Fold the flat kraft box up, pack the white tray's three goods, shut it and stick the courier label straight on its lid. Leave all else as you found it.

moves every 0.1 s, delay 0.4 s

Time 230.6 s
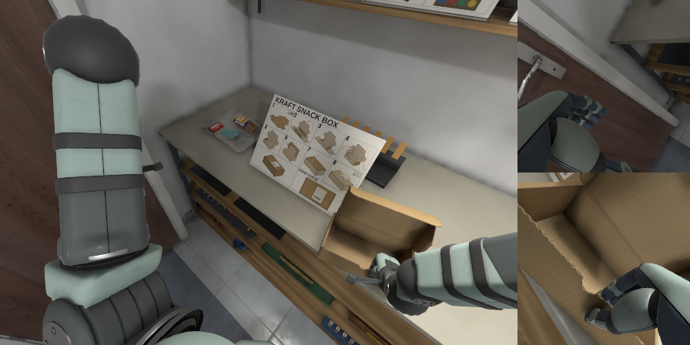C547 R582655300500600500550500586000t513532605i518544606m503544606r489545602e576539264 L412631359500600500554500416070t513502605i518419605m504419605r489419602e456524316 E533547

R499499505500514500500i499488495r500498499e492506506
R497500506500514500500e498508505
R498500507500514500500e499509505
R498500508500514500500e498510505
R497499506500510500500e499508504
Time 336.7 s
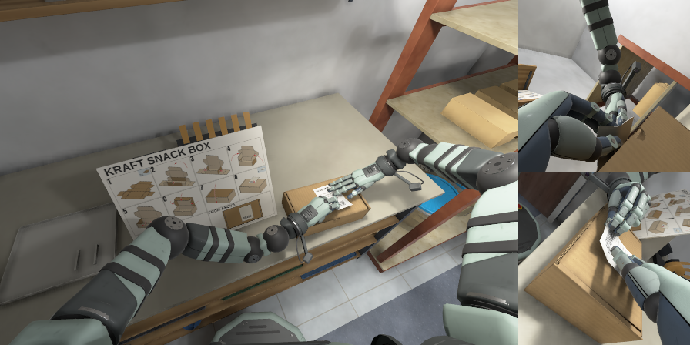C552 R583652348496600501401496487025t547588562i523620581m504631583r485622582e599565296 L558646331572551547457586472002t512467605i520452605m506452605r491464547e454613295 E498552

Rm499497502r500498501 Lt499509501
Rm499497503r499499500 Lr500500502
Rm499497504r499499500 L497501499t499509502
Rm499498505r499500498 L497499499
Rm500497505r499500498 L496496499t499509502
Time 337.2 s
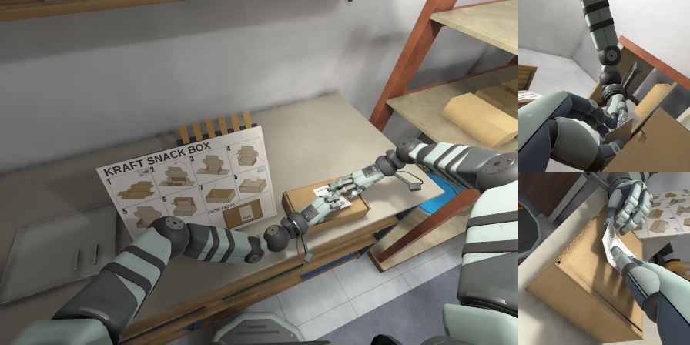C552 R583653348496600501401496487026t547588562i523621581m504631580r486622581e599565296 L559645331572550547458586472014t513473603i520446605m505446605r491466554e454613294 E498552

Ri499497503m500497505r499501496 L493496497
L491496495
Rm500496506r499502495 L489498493t500503501
Rr499502495 L488498492t500501501
Ri499496504r500499502 L487499492t500499501
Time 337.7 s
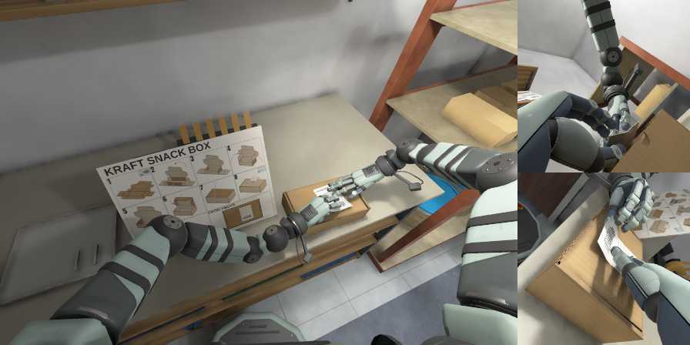C552 R583653348496600501401496487026t547588562i523621581m503631582r485623581e599565297 L558644330572550547458586472019t512478604i520447605m505446605r491466555e453613295 E498552

Rr501498504 L487499493t501497500
Ri499496505r501498505 L487497492500500501500t501495499
Ri499496505m500495507r501498503 L487493491498500503500t501495499
Rm500494507r500498503 L486485490495500507500e478481509
Rm501493509r500499502 L485479491494500510500t500498500
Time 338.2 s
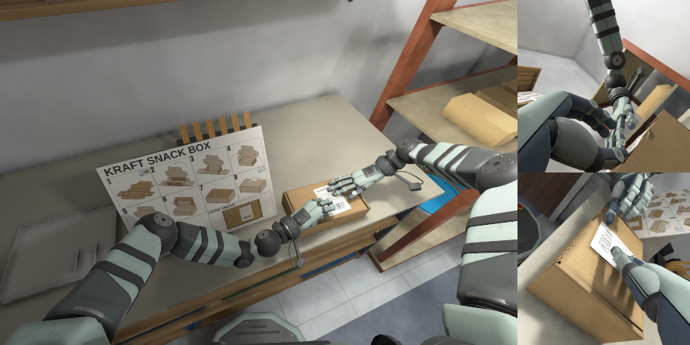C552 R583653348497600500401497487026t547588562i523621581m503632581r484624577e599565296 L552643327572550547458586472021t512481606i520447605m505446605r491466555e448611296 E498552

Rm501491510r500499502 L489484494496500507500
Rm501491510r500498502 L496493497
Rm501492509r500499501
Rm501492509r500499502
Rm501491510
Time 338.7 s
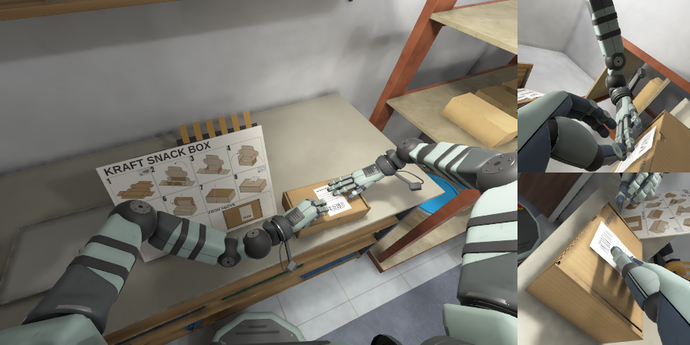C552 R583652348496600500401496487026t547588562i522620582m503631583r485623580e599565296 L545636322566561544449580467016t513475605i520447605m505446605r491466555e439604299 E498552

hold
Ri499497503r500499501 L498500500
hold
hold
Ri499498502 L499500500
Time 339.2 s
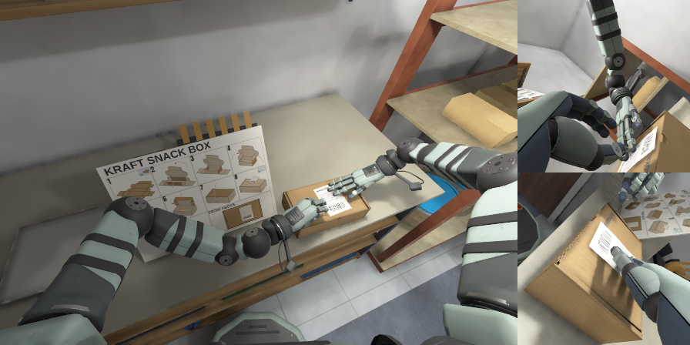C552 R583652348496600500401496487025t547588562i523620582m504631584r485622581e599565296 L545636322566562543448579466016t513475605i520447605m505446605r491466555e437602300 E498552

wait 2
L488483492498500503500t500504500i500496501m500496500
R500504498m501490510 L478465485496500506500t500507500i500493501m500493500
R499494498i499498502 L472456482495500507500t500510500i500490500m500490500
R499485495 L474461483496500506500t500511500i500489500m500489500
R498486484i500501499m501490509 L484476488498500504500t500512500i500488500m500488500e482475499
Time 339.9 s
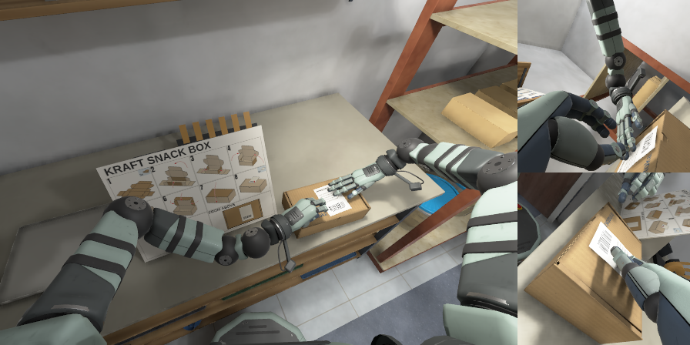C552 R583652348496600501401496487025t547588562i522620582m504631584r485622581e599565296 L544636322566562543448578466016t513475605i520447605m505446605r491466555e437602300 E498552

R496492472i501502498m500493506 L494491494t500512500i500488500m500488500
R496498467m499505495 Lt500510500i500490500m500490500
R495503470500500499500m499508493
R496510482m499508492e504499496
R498514493m500505495
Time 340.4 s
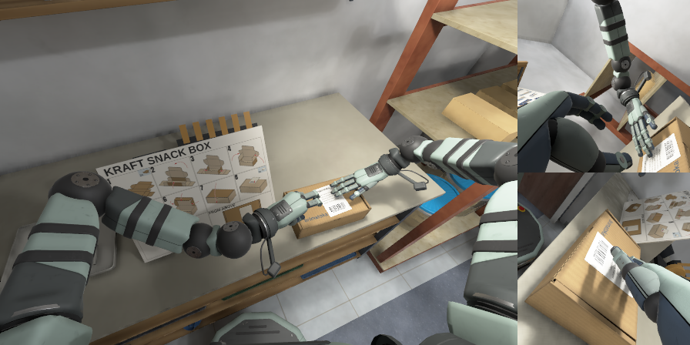C552 R583648345499600500401499487020t547588562i522618584m504621593r485622582e600558294 L533619314559570539441571461041t513487605i520433606m505433605r491466555e425583301 E498552

R499502498
R502489499
R510486502
R519491506 L499499498
R521500506
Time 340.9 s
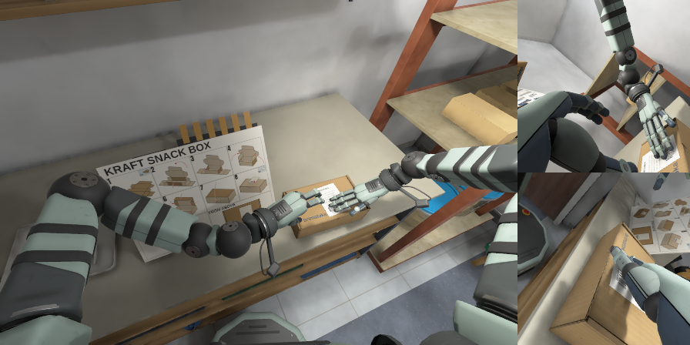C552 R581652334499600500401499487025t547588562i523620582m503631583r485622582e602552291 L533619314559571539441571461061t513497605i520424606m505423605r491466555e424583301 E498552

R518507505
R510512503
R503511500
R500496499
R503480501m500499501r500500499
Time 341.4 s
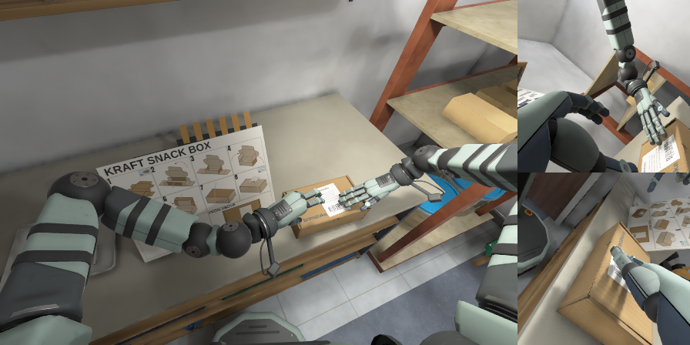C552 R589649336500600500401500487024t547588562i523620582m504629585r485622582e604553290 L533619314559571539441571461061t513498605i520424606m505423605r491466555e424583301 E498552

R514468509m500498502r500500499
R526462516m500499501r500500499
R532460519
R532461519
R532461519r500500501
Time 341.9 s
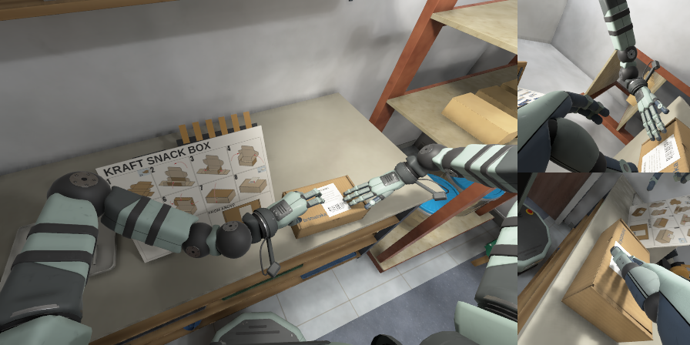C552 R592646338499600500401499487025t547588562i523620582m504629585r485621582e604554290 L533619314559571539441571461061t513498605i520424606m505423605r491466555e424583301 E498552

R530463518
R518477510
hold
R498498499
hold
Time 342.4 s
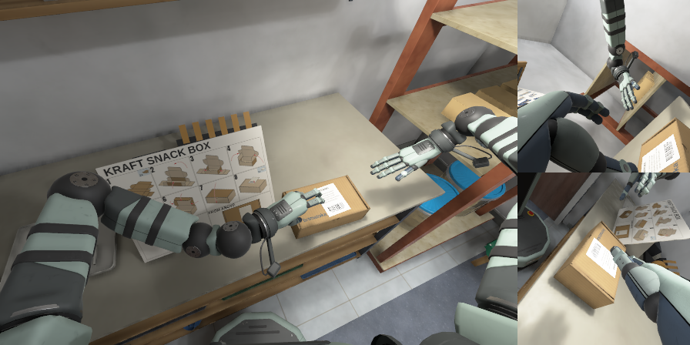C552 R610626348500600500401500487024t547588562i523620582m504628586r485622581e605557289 L533619314559571539441571461061t513498605i520424606m505423605r491466555e424583301 E498552

hold
hold
hold
hold
R498500497
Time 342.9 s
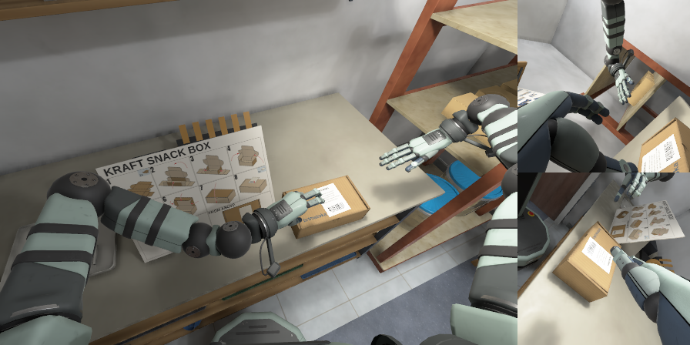C552 R613622350500600500401500487024t547588562i523620582m504628586r485621582e604562292 L533619314559571539441571461061t513498605i520424606m505423605r491466555e424583301 E498552

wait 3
R480508496 L496491497499500501500
R462517494 L494483495498500503500
R453520493 L492479494498500503500
R454521493 L492479494498500503500
R454522494 L493479495497500504500
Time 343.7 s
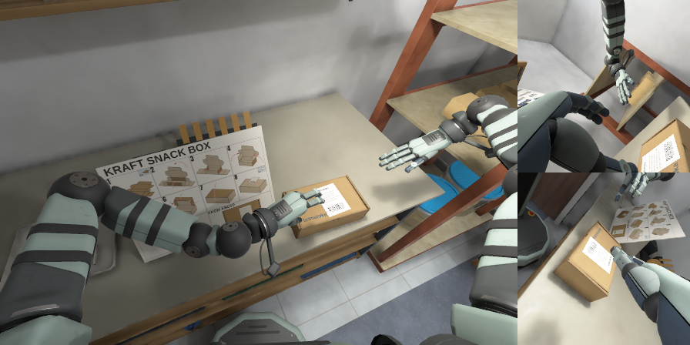C552 R613622350500600500401500487024t547588562i523620582m504628586r485621582e604562291 L533619314559571539441571461061t513498605i520424606m505423605r491466555e424583301 E498552

R456523494 L494481495497500504500
R459524494e492501506 L495488496
R464526493501501500500e494506507
R474527493
R483527494500500500500
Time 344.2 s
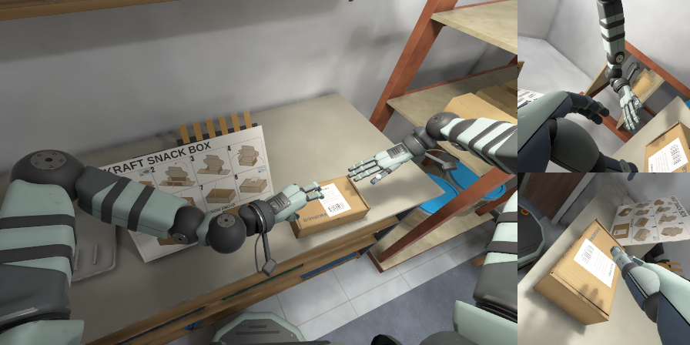C552 R591634348500600500401500488024t547588562i523620582m504628586r485621582e601552292 L530609312555575536437566459061t513498605i520424606m505423605r491466555e421567301 E498552

R491523497
R498517498
R500501499
R502488499
R513486503
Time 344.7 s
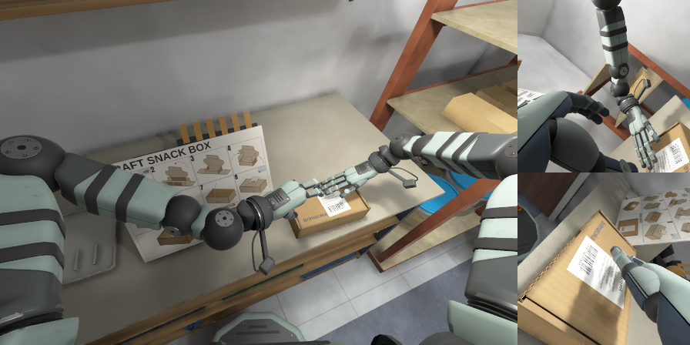C552 R575648345500600500401500488024t547588562i523620582m504628586r485621582e598555295 L529606311554577535436564458061t513498605i520424606m505423605r491466555e421561300 E498552

R524490507
R526500506
R520507505
R511512502
R503512500
